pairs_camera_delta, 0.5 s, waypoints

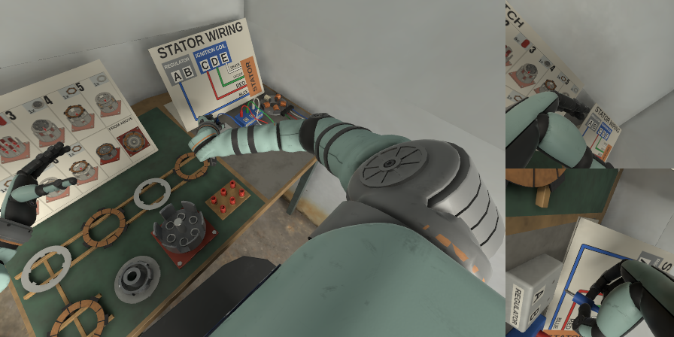R -115 -162 770, 51 -35 79, -81 -51 30, 2, tips 16 29 90, 16 48 92, 6 38 53. L -336 -8 405, 78 -58 22, 60 62 -50, 81, tips 13 10 103, 18 -89 104, 3 -89 105. Base. Camera 633, 5 -56 -83

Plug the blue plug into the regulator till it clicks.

R: position x=-4 y=+10 z=+13 rotation rx=+0.3 ry=+0.7 rz=-0.5 grip=-2 thumb thumb_x=+0 thumb_y=+5 thumb_z=-2 index index_x=+1 index_y=-6 index_z=-3 middle middle_x=+0 middle_y=+0 middle_z=+0 | L: position x=+0 y=+0 z=+0 | base forward=+0 left=+0 turn_left=+0.0
